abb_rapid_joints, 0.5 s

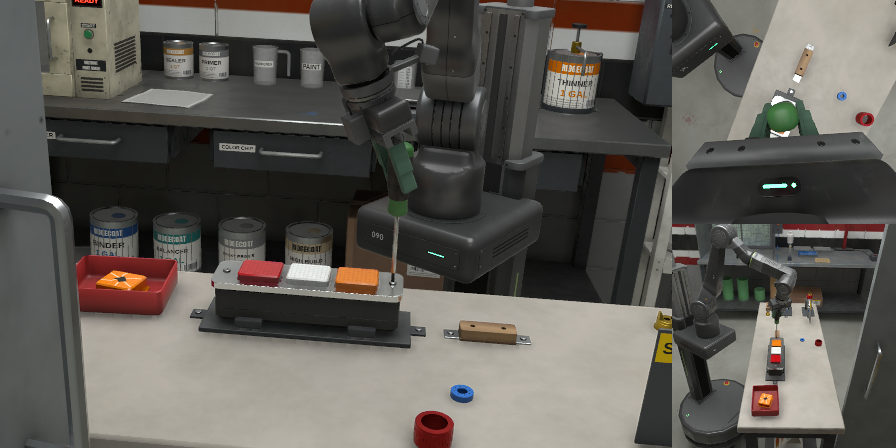R joints -20 30 79 18 87 -135, 464 154 232, -35 20 -92, 49 87 0, 32. Torso joints 527. Base. Camera 1318 695 546, -75 -56 -36, -62 79 5
MoveAbsJ [-20.1,30.3,79.3,17.8,86.6,-134.5], vmax, fine, tool0;
g_MoveTo 32.5;
Set_torso [526.8];
Set_base [0.0,0.0,0.0];

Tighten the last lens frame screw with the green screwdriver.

MoveAbsJ [-19.7,30.0,80.4,18.4,84.7,-131.9], vmax, fine, tool0;
g_MoveTo 23.0;
Set_base [0.0,0.1,0.0];
